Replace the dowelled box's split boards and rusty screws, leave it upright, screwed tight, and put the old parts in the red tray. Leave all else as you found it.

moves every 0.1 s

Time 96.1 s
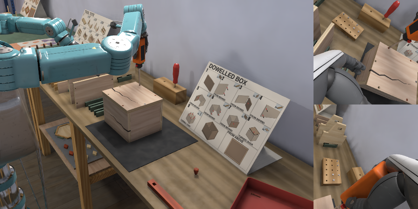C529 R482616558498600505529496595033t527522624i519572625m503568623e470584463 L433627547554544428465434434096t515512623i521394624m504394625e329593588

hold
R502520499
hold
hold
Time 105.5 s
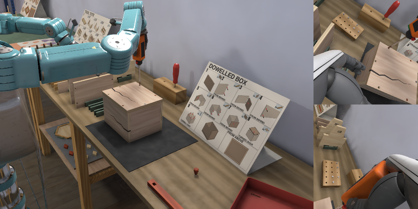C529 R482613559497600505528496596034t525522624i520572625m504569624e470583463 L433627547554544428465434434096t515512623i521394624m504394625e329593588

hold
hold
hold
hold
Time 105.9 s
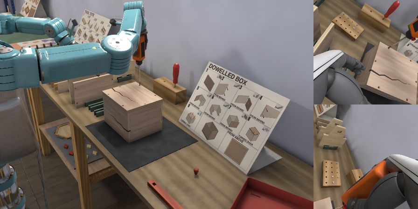C529 R482613559497600505528496596034t525522624i520572625m504569624e470583463 L433627547554544428465434434096t515512623i521394624m504394625e329593588

R501512499499500500500
R500506499
R501503499500500500500
R501501499
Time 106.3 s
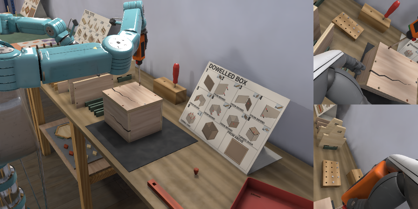C529 R482612558497600505528496596034t524522624i520572625m504569624e471583463 L433627547554544428465434434096t515512623i521394624m504394625e329593588

R501497499
R500493500
R500488500
R500486500
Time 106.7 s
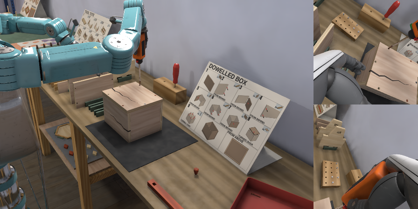C529 R482610558497600505528496596034t522521624i520572625m504570624e470582463 L433627547554544428465434434096t515512623i521394624m504394625e329593588

R500485500
R499486500
R499490500
hold
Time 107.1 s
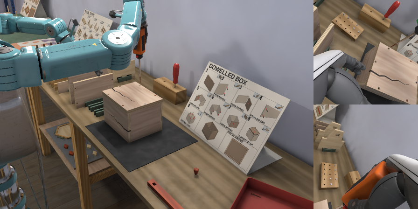C529 R482605558497600505528496596034t522522624i520572625m504570624e470580464 L433627547554544428465434434096t515512623i521394624m504394625e329593588

hold
hold
R511492481499504499500t500536486m501490496
R523485463498508498500
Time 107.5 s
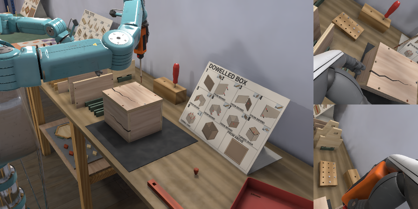C529 R485603553499600504532496595034t522522624i520572625m504570624e471579462 L433627548554543428465434434096t515512623i521394624m504394625e329593588

R530482453497510498500
R529485452497510498500e513492463
R529490453497510498500e512492462
R529496453497510498500
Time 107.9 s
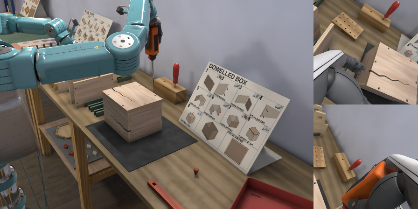C529 R497598533502600501545498589034t523522624i520572625m504570624e477576446 L433627547554544428465434434096t515512623i521394624m504394625e329593588

R529503452497510499500
R529507453497511499500
R529512453497511498500t501536486
R528513454497510498500
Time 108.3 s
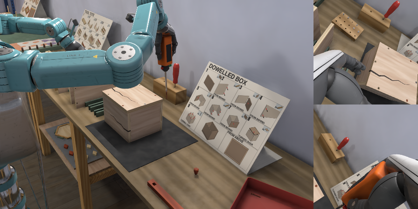C529 R509602513504600497559500581034t523522624i520572625m504570624e480578430 L433627547554544428465434434096t515512623i521394624m504394625e329593588

R528514454497510498500
R529513454497510498500e498502467
R528513454497510498500
R528513454496510498500
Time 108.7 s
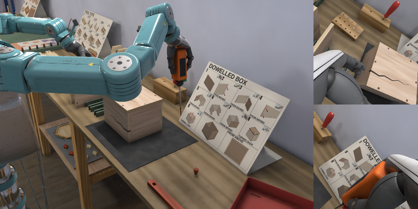C529 R521608493506599492570501572034t523522624i520572625m504570624e479580416 L433627547554544428465434434096t515512623i521394624m504394625e329593588

R528514454496510498500
R529514454497510498500
R529513454497510498500
R528513454497510498500
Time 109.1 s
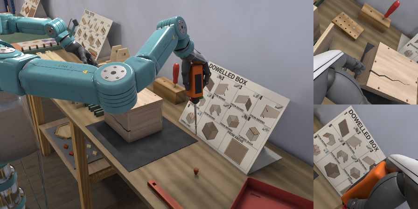C529 R534614474507599486580503561034t523522624i520572625m504570624e476582405 L433627547554544428465434434096t515512623i521394624m504394625e329593588

R528513454497510497500
R528514454497510497500t501536486
R528513454497510498500
R529513454497510498500e494499487
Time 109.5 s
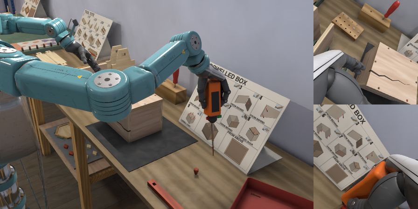C529 R546620454508598481588502548034t524522624i520572625m504570624e474584398 L433627547554544428465434434096t515512623i521394624m504394625e329593588

R528513454498510497500e496497489
R528513455498510497500
R528513455497510498500
R528515455497510498500
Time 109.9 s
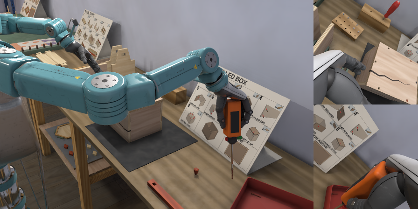C529 R558626434508597476594501535034t524522624i520572625m504570624e472584395 L433627547554544428465434434096t515512623i521394624m504394625e329593588

R526522458497510498500
R523530464497508498500
R515541476498505498500
R508547487499503498500
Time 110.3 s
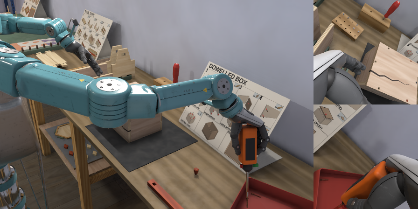C529 R566641421507596472597500525034t525522624i520572625m504570624e473587397 L433627547554544428465434434096t515512623i521394624m504394625e329593588

R503537496
R500521500
R499511501
R499510500
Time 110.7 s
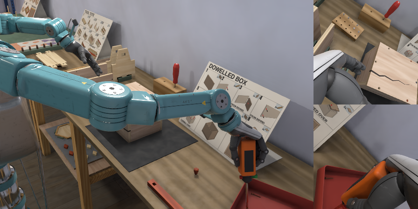C529 R566649421509596473597498524034t525522624i520572625m504570624e474591399 L433627548554543428465434434096t515512623i521394624m504394625e329593588

R499510498
hold
hold
hold
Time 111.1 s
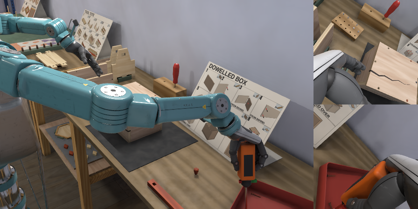C529 R566652420508596472597499524034t525522624i520572625m504570624e473592399 L434627547554544428465434434096t515512623i521394624m504394625e329593588

R500497501501500500500
hold
hold
hold
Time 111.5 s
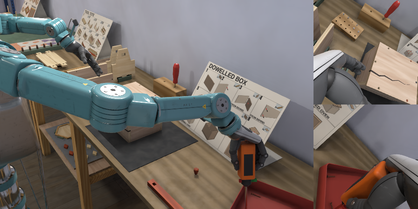C529 R566651420508596473597499524034t525522624i520572625m504570624e474592399 L433627547554544428465434434096t515512623i521394624m504394625e329593588

R499488500
R496477502
R487467511501498500500
R476465521502495501500
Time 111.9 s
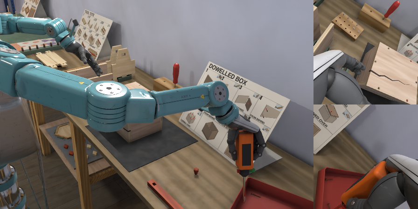C529 R563641423508596474596499526034t525522624i520572625m504570624e473589396 L433627547554544428465434434096t515512623i521394624m504394625e329593588

R467470529503494502500
R462478534504493503500
R460483537504493503500
R460484537504493503500
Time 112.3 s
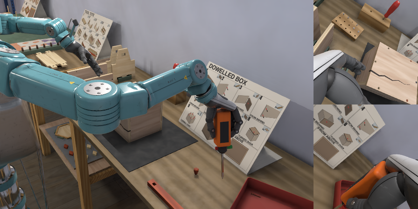C529 R548633437508597479593500536034t525522624i520572625m504570624e469585388 L433627547554544428465434434096t515512623i521394624m504394625e329593588

R459485537504492503500
R459485537504492503500e498493496
R459485537504492503500
R460484537504493503500
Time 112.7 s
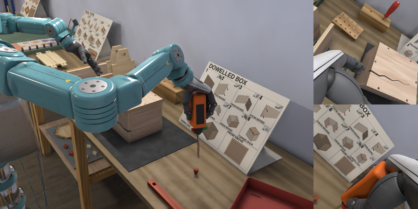C529 R531626453507599485589500546034t525522624i520572625m504570624e468583386 L433627547554544428465434434096t515512623i521394624m504394625e329593588

R459485537504493503500
R459485537504492503500
R460485537503492503500
R460485536503492503500
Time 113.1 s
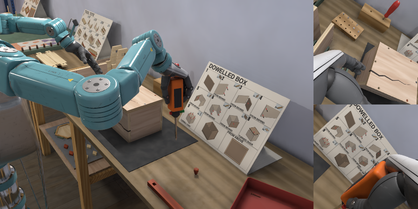C529 R514620468505599491583501556034t525522624i520572625m504570624e469583389 L433627547554544428465434434096t515512623i521394624m504394625e329593588

R460484537504492503500
R460484536504493502500e509497517
R460484536504493502500
R460485536503492503500
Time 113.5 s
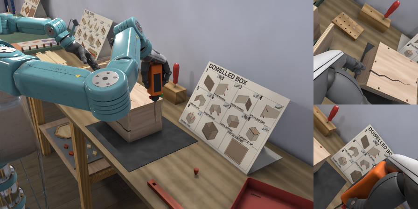C529 R497614484503600497577500564034t525522624i520572625m504570624e473583397 L433627547554544428465434434096t515512623i521394624m504394625e329593588

R461485536503492503500
R461485536504492502500
R461485536504492502500
R460487536504493503500e508496534
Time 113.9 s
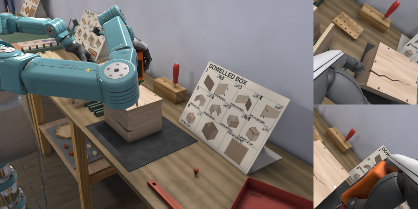C529 R481608499500600502569499573034t525522624i520572625m504570624e478582410 L433627547554544428465434434096t515512623i521394624m504394625e329593588

R460495536504493503500e506497535
R463503534503493502500
R477507521502495501500
R491507508
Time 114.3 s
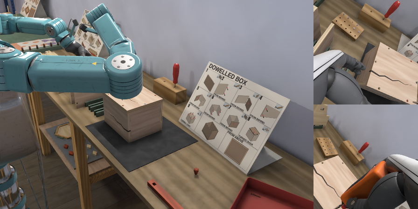C529 R468610511497600505563498578034t525522624i520572625m504570624e479583423 L433627548554544428465434434096t515512623i521394624m504394625e329593588

R499505500
hold
hold
R500500500
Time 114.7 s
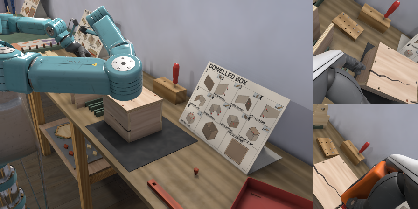C529 R468611511497600506563497578034t525522624i520572625m504570624e479583423 L433627547554544428465434434096t515512623i521394624m504394625e329593588

hold
hold
hold
R500501499
R501503498500500499500
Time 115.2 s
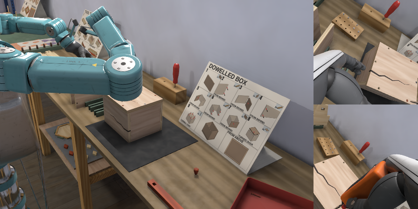C529 R468611511497600506563497578034t525522624i520572625m504570624e479584422 L433627547554544428465434434096t515512623i521394624m504394625e329593588

R500504499
R500505500
R500506500
R500508500
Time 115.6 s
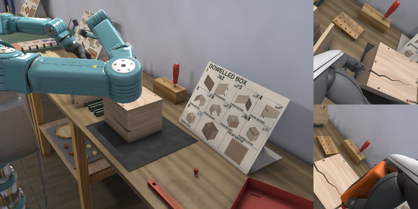C529 R468614510498600506563497578034t525522624i520572625m504570624e479585422 L433627547554544428465434434096t515512623i521394624m504394625e329593588

R500508500
R500507500
hold
hold
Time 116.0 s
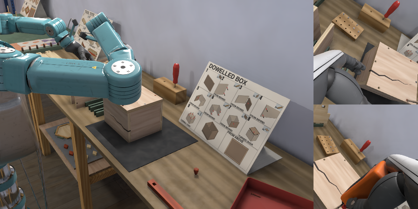C529 R468616510498600506563497578034t525522624i520572625m504569624e479586421 L433627547554544428465434434096t515512623i521394624m504394625e329593588

R500505500
hold
hold
R500506500
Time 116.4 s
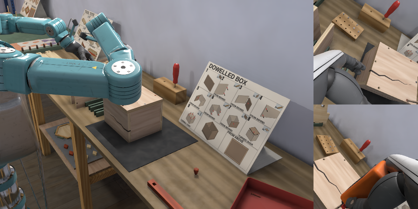C529 R468616510498600506563496577033t527522624i520572625m504569623e479586422 L433627547554544428465434434096t515512623i521394624m504394625e329593588

R500509500
R500511500t497536487m500492498
R499513499
R499514499t492536487
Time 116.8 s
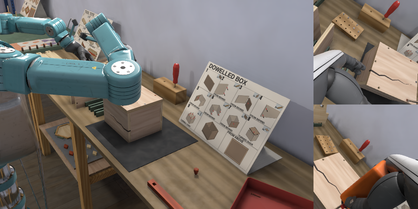C529 R468616510499600507564496577033t528522624i519572625m504568623e479586421 L433627547554544428465434434096t515512623i521394624m504394625e329593588

R500515500
R500515500
hold
R500516499
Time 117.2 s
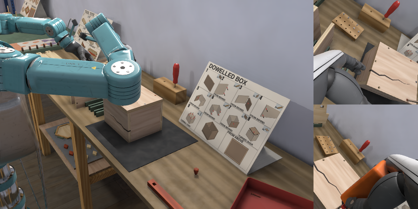C529 R468616511499600507564496577033t527522624i519572625m504568624e479586422 L433627547554544428465434434096t515512623i521394624m504394625e329593588

hold
R500516499
hold
R500516499
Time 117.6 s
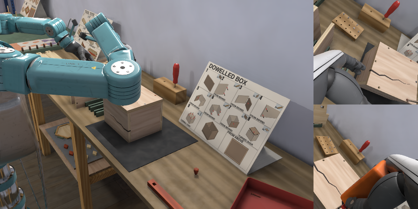C529 R468615511499600507563495577033t527522624i519572625m504568624e479586421 L433627547554544428465434434096t515512623i521394624m504394625e329593588

hold
R500516499
hold
hold
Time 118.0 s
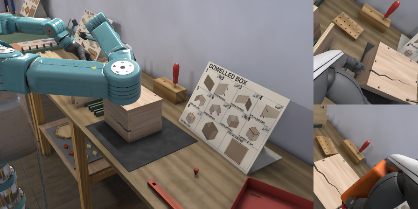C529 R468615511499600507563495577033t527522624i519572625m504568624e479586422 L433627547554544428465434434096t515512623i521394624m504394625e329593588

R501516499
hold
hold
hold
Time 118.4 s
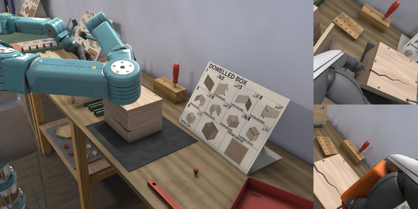C529 R468615511499600507563495577033t527522624i519572625m504568624e479586421 L433627547554544428465434434096t515512623i521394624m504394625e329593588

R500517499
R500516499
hold
hold
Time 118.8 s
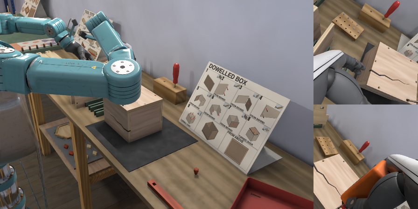C529 R468614511499600507563495577033t527522624i519572625m504568624e479586422 L433627547554544428465434434096t515512623i521394624m504394625e329593588

hold
R501516499
hold
hold
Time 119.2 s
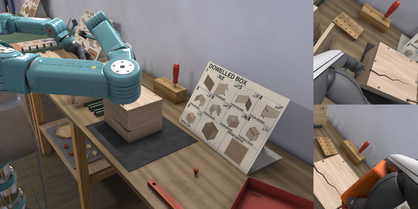C529 R468614511499600507563495577033t527522624i519572625m504568624e479586422 L433627547554544428465434434096t515512623i521394624m504394625e329593588

hold
R501517499
R501516499
hold
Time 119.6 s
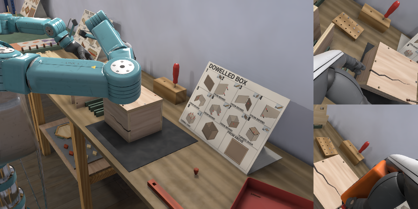C529 R468614510499600507563495577033t527522624i519572625m504568624e479585422 L433627547554544428465434434096t515512623i521394624m504394625e329593588

hold
R500517499
hold
R501517500
